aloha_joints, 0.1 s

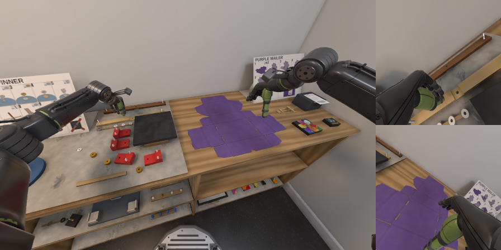R joints 99 61 -82 100 78 -73 32, 539 -287 207, 0 0 -100, 99 15 0, 96, tips 15 -12 123, 21 106 124, 4 106 125, -13 107 122, -28 104 102. L joints 83 44 -83 62 62 -59 39, 673 369 67, 0 0 -100, -96 -26 0, 0, tips 15 -40 125, 21 -54 126, 4 -54 125, -13 -56 122, -28 -54 110. Torso joints 379. Base. Head 0 44. Camera 106 0 512, 72 0 -69, 0 -100 0
[1.449, 0.770, -1.456, 1.081, 1.089, -1.024, 0.687, 0.00, 0.015, -0.040, 0.125, 0.021, -0.054, 0.126, 0.004, -0.054, 0.125, -0.013, -0.056, 0.122, -0.028, -0.054, 0.110, 1.722, 1.068, -1.423, 1.754, 1.361, -1.273, 0.561, 1.00, 0.015, -0.012, 0.123, 0.021, 0.106, 0.124, 0.004, 0.106, 0.125, -0.013, 0.107, 0.122, -0.028, 0.104, 0.102, 0.379, 0.000, 0.000, 0.000, -0.001, 0.760]

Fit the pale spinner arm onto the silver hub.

[1.445, 0.764, -1.459, 1.077, 1.067, -1.034, 0.731, 0.40, 0.015, -0.017, 0.124, 0.021, -0.073, 0.126, 0.004, -0.071, 0.125, -0.013, -0.076, 0.122, -0.028, -0.077, 0.109, 1.722, 1.068, -1.423, 1.754, 1.361, -1.273, 0.561, 1.00, 0.015, -0.012, 0.123, 0.021, 0.106, 0.124, 0.004, 0.106, 0.125, -0.013, 0.107, 0.122, -0.028, 0.104, 0.102, 0.379, 0.000, 0.000, 0.000, 0.000, 0.760]
